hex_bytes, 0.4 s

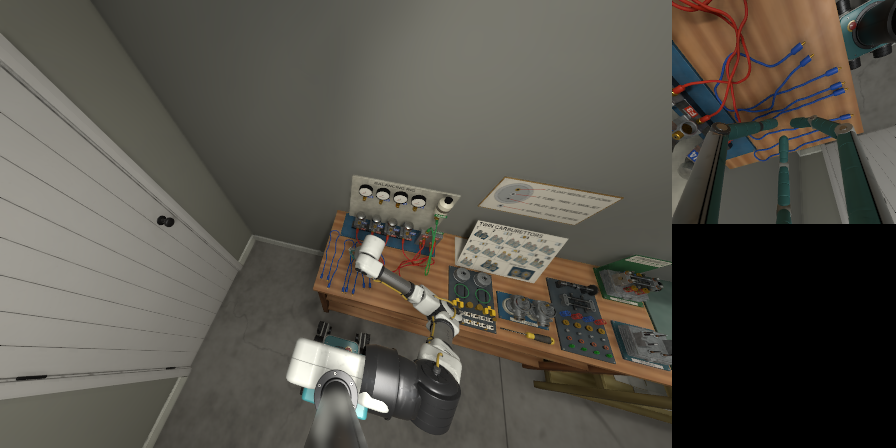R 100 1036 406, -11 97 20, -94 -3 -34, 23, tips 0 -18 200, 16 9 199, -16 9 199. Base. Camera 1183, 0 86 51, 100 0 0

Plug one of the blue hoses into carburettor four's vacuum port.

72DB049706F897B0AEDED800800800800800800800800800800800800
